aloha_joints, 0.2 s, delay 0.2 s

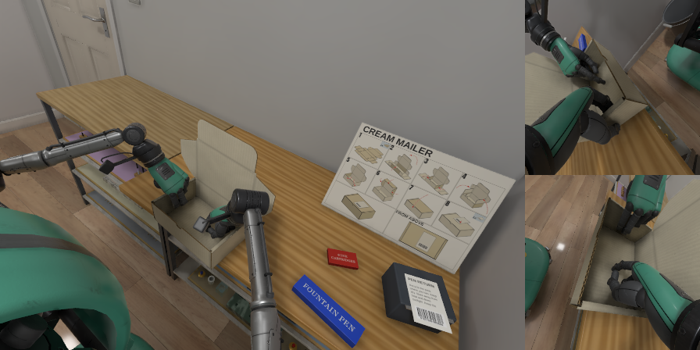R joints 32 32 -42 103 53 -75 -26, 435 -74 781, -5 -15 -99, 35 92 -15, 0, tips 33 78 95, 29 110 121, 5 40 64, -10 38 59, -22 38 54. L joints 23 33 -28 107 60 -77 -65, 445 121 795, 24 7 -97, 5 100 9, 9, tips 13 -33 123, 23 -56 124, 6 -56 123, -10 -44 55, -22 -42 51. Torso joints 257. Base. Camera 103 -330 1354, 70 36 -62, 55 -82 14
[0.395, 0.583, -0.481, 1.860, 1.046, -1.342, -1.132, 0.09, 0.013, -0.033, 0.123, 0.023, -0.056, 0.124, 0.006, -0.056, 0.123, -0.010, -0.044, 0.055, -0.022, -0.042, 0.051, 0.556, 0.552, -0.732, 1.802, 0.921, -1.309, -0.462, 0.00, 0.033, 0.078, 0.095, 0.029, 0.110, 0.121, 0.005, 0.040, 0.064, -0.010, 0.038, 0.059, -0.022, 0.038, 0.054, 0.257, 0.000, 0.000, 0.000]

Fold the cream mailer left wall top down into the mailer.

[0.402, 0.577, -0.485, 1.835, 1.051, -1.345, -1.140, 0.27, 0.014, -0.026, 0.124, 0.024, -0.066, 0.125, 0.006, -0.068, 0.125, -0.010, -0.040, 0.065, -0.022, -0.041, 0.055, 0.579, 0.533, -0.773, 1.759, 0.872, -1.350, -0.446, 0.00, 0.033, 0.078, 0.095, 0.026, 0.094, 0.125, 0.005, 0.040, 0.064, -0.010, 0.038, 0.059, -0.021, 0.038, 0.055, 0.256, 0.000, 0.000, 0.000]
